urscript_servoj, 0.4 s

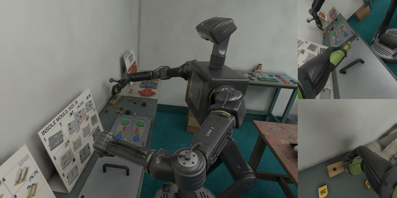R joints 41 62 -46 72 36 -62 82, 538 -576 44, 17 8 -98, 42 -91 0, 4, tips 15 38 124, 24 57 125, 6 57 125, -10 40 64, -21 39 57. L joints 69 48 -79 85 112 -70 -74, 464 182 82, 0 -1 -100, 21 98 -1, 0, tips 65 -95 79, 23 -80 105, 5 -84 111, -13 -78 106, -31 -68 91. Torso joints 434. Base. Camera 417 799 699, -10 -89 -44, -99 9 5
servoj([0.7079, 1.0849, -0.7953, 1.2509, 0.6257, -1.0765, 1.4390]) # right
rq_move(244) # right
set_thumb([0.015, 0.038, 0.124]) # right
set_index([0.024, 0.057, 0.125]) # right
set_middle([0.006, 0.057, 0.125]) # right
set_ring([-0.010, 0.040, 0.064]) # right
set_little([-0.021, 0.039, 0.057]) # right
servoj([1.1986, 0.8340, -1.3763, 1.4849, 1.9553, -1.2278, -1.2910]) # left
rq_move(255) # left
set_thumb([0.065, -0.095, 0.079]) # left
set_index([0.023, -0.080, 0.105]) # left
set_middle([0.005, -0.084, 0.111]) # left
set_ring([-0.013, -0.078, 0.106]) # left
set_little([-0.031, -0.068, 0.091]) # left
set_torso([0.434])
set_base([0.000, 0.000, 0.0000])

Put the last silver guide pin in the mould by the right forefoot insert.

servoj([0.7251, 1.1038, -0.7836, 1.2803, 0.6420, -1.1119, 1.4254]) # right
rq_move(254) # right
set_thumb([0.015, 0.046, 0.122]) # right
set_index([0.023, 0.054, 0.124]) # right
set_middle([0.006, 0.053, 0.124]) # right
set_ring([-0.010, 0.040, 0.059]) # right
set_little([-0.021, 0.040, 0.054]) # right
servoj([1.1985, 0.8346, -1.3762, 1.4859, 1.9552, -1.2275, -1.2907]) # left
set_thumb([0.065, -0.096, 0.079]) # left
set_middle([0.004, -0.085, 0.111]) # left
set_little([-0.032, -0.069, 0.091]) # left
set_base([0.000, 0.000, -0.0001])
